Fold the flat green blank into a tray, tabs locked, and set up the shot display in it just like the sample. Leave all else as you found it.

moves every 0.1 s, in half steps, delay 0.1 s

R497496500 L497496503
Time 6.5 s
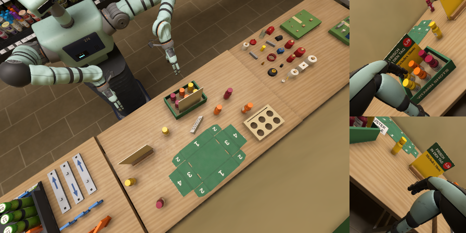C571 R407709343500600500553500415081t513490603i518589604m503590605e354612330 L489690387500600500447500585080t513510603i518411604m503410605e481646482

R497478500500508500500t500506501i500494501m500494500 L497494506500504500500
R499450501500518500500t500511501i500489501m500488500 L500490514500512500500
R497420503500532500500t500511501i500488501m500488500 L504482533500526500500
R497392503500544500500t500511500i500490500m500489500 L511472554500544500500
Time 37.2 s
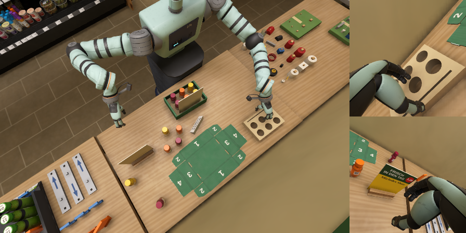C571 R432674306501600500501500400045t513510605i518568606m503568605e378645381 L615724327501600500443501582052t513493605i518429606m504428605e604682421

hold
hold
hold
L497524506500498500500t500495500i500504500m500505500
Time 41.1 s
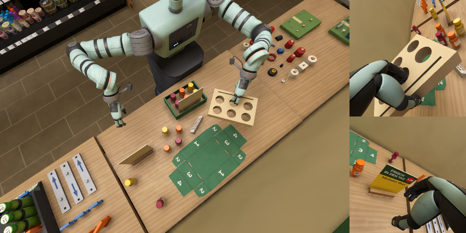C571 R432674307501600500501500400045t513510605i518568606m503568605e378645381 L560674331501600500532500595026t513481604i518443605m504443605e601661410

L374498510501534501500
L373498508500534503500
L373496508499532501500
L374498510499532501500
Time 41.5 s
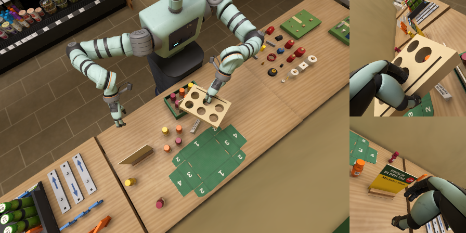C571 R432674307501600500501500400045t513510605i518568606m503568605e378645381 L532674332501600500555500583026t513481604i518443605m504443605e590661400

L376498508499534501500
L377496507499534501500e414500462
L391496507500530500500e419498470
L411498507500524500500e431498479
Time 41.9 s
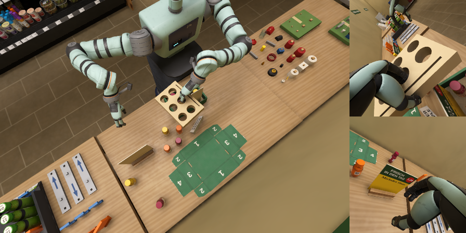C571 R432674307501600500501500400045t513510605i518568606m503568605e378645381 L504674333501600500575500567026t513481604i518443605m504443605e573659391

L450498507499512501500
L486496506
hold
hold
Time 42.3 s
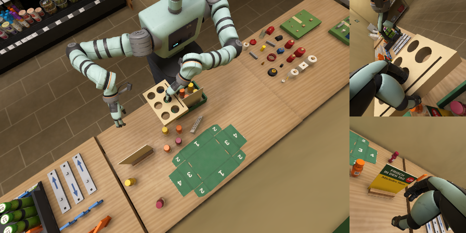C571 R432674307501600500501500400045t513510605i518568606m503568605e378645380 L491674334501600500581500558026t513481604i518443605m504443605e564659389

hold
Lt502486497i499510497
R500496503 L499498501
hold
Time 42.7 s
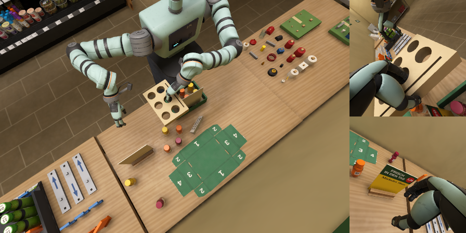C571 R432674307501600500501500400045t513510605i518568606m503568605e378646381 L492674334500600499581500558026t513481604i518443605m504443605e564659389

hold
hold
B500498500
L500496503 B498491500
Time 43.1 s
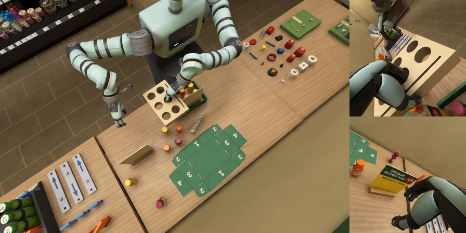C571 R433674307501600500501500400045t513510605i518568606m503568605e379645380 L492674334500600499581500558026t514481604i518443605m504443605e563659389

B496481500
B495471501
B493462501
B491454501
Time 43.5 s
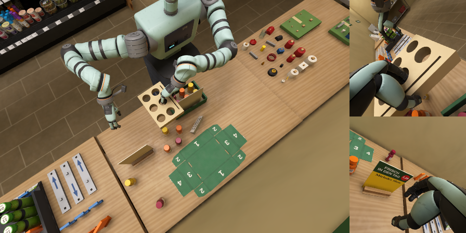C571 R425673303500600500501500400045t513510605i518568606m503568605e372646377 L483674330500600499581500558026t514481604i518443605m504443605e556659385

B490448501
B489443501
B488439501
B488436501
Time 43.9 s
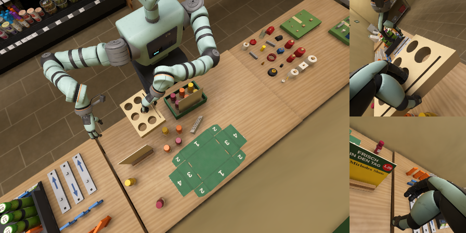C571 R402674292501600500501500400045t513510605i518568606m503568605e351646367 L461674320500600499581500559026t514481604i518443605m504443605e536659376

B488435501
B488437500
B488440500
B489444501
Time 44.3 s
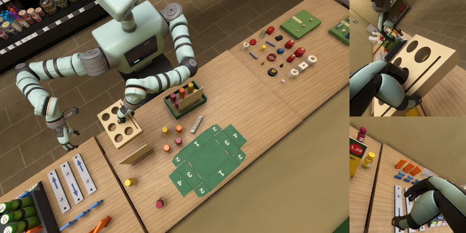C571 R376674280501600500501500400045t513510605i518568606m503568605e325645355 L435675307501600500581500559026t514481604i518443605m504443605e510659364

B491449501
B492456501
Lt500486497m500504499 B493465501
B495473500
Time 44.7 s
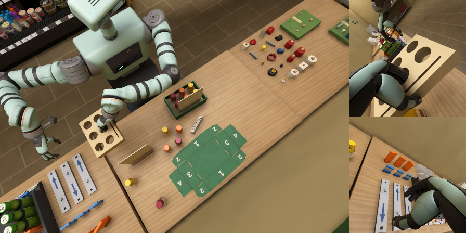C571 R357674270501600500502500400045t513510605i518568606m503568605e305645344 L416675298501600500581500559026t514481604i518443605m504443605e490659355

B497483500
B499493500
hold
hold
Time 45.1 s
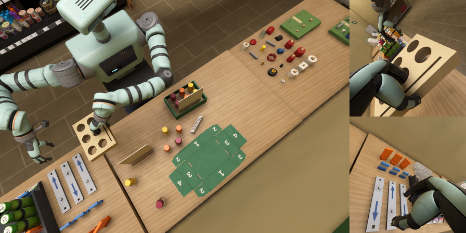C571 R351674268501600500502500400045t513510605i518568606m503568605e297645341 L410674295501600499581500559026t513481604i518443605m503443605e482659351

hold
hold
hold
hold
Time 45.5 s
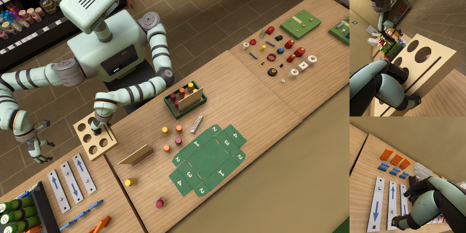C571 R352674268501600500501500400045t513510605i518568606m503568605e297645341 L411674295500600499581500559026t513481604i518443605m503443605e482659351

hold
hold
L492518503
L480544500e492516500
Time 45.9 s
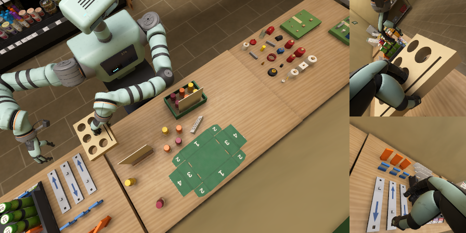C571 R352674268501600500502500400045t513510605i518568606m503568605e297645341 L410675295500600499581500559026t513481604i518443605m503443605e482659351

L486576500e501530504
L497600500
L503612503e504564513
L503612503500502500500e506552514
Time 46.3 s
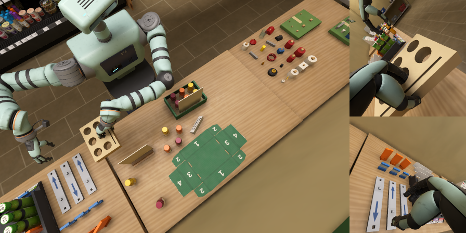C571 R352674268501600500501500400045t513510605i518568606m503568605e297645341 L408694295501600500581500559026t513481604i518443605m503443605e482667352

L501608504e501546513
L500600503e500536511
L500586503e496530510
L501570501e496522507
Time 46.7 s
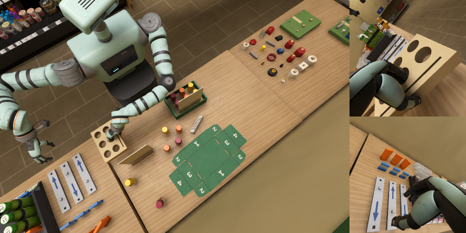C571 R352674268501600500502500400045t513510605i518568606m503568605e297646341 L408718295501600500581500558026t513481604i518443605m503442605e483677355

L500558503e494512503
L500550503e494504500
R500496503 L501538501e496496499
L503528503e496492496
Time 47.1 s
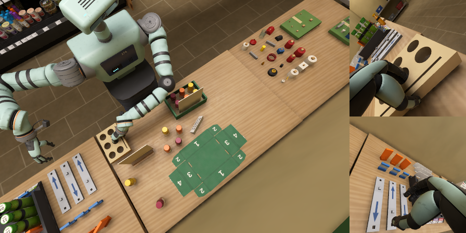C571 R352674268501600500502500400045t513510605i518568606m503568605e297645341 L408732295501600500581500558026t513481604i518443605m503442605e482680356

L501518504e496490496
L500510503e496492496
L500502503t502486497
hold
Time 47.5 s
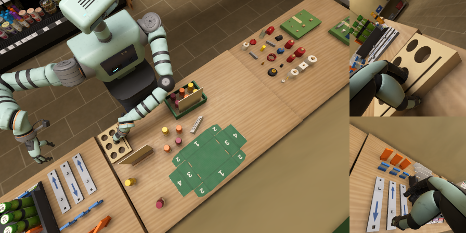C571 R352674268501600500502500400045t513510605i518568606m503568605e297645341 L408735295501600499581500558026t513482604i518444605m503443605e482678355

hold
Lt501493499i500504499m500502500
L500498503t499500500i500499500m500500501e497490497
Lt500501500m500499500e497484494
L500496503t500501500i500499500m500498500
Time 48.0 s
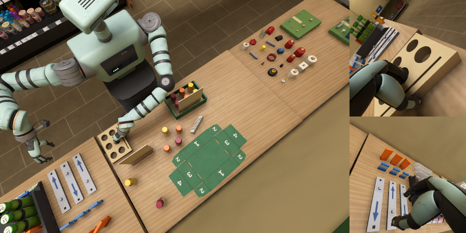C571 R352674268501600500501500400045t513510605i518568606m503568605e297646341 L408735295501600499581500558028t513483605i518443605m503442606e482677355

Lt500502500i500498500m500497499
L501494504t500502500i500497500m500497500
L501482504t500508500i500490500m500491500
L500462503t500509500i500488500m500489500e506474494
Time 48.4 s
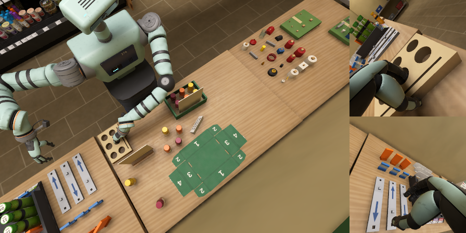C571 R352674268501600500502500400045t513510605i518568606m503568605e297646341 L408735295501600500581500558033t512485605i518440605m503439605e482675354

L500422503t500507500i500490500e510448490
L501386504m500495500e518428490
L514372509500494500500
L534376514500488500500
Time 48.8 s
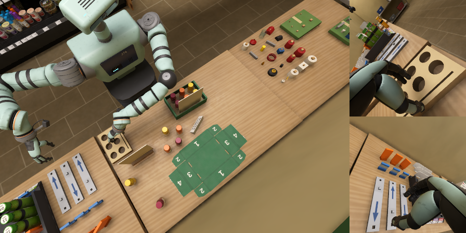C571 R352674268501600500502500400045t513510605i518568606m503568605e297646341 L408716295501600499581500559051t512493605i518429605m503429605e485665352

L564394521500478500500
L590414528501468501500e582442537
L606428533501460501500e583448547
L613438534500458500500
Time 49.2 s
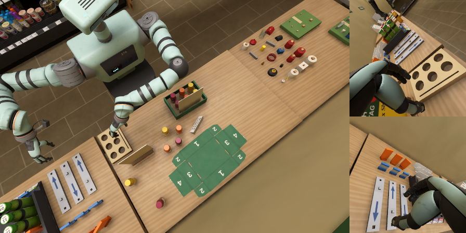C571 R352674268501600500502500400045t513510605i518568606m503568605e297646341 L424695299500600499568501574052t512493605i518429605m503429605e499649357

L614444536500458500500
L616446534501456499500
L619450529503456500500
L623456519501456501500
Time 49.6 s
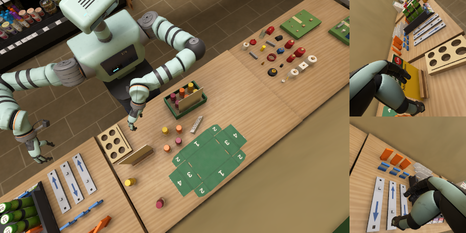C571 R352674268501600500501500400045t513510605i518568606m503568605e297645341 L449683306500600499541501591052t512493605i518429605m503429605e516637371

L627468506500456500500
L632480493501454499500
L632490482501454499500
L630496475501456499500
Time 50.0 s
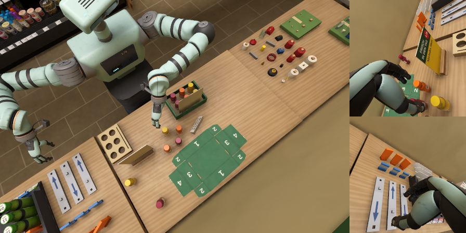C571 R352674268501600500502500400045t513510605i518568606m503568605e297645341 L477677306500600499508501600052t512493605i518429605m503429605e526631385

L629502473500456500500
L629506473499456499500
L627522475499456499500
L620544476500454500500
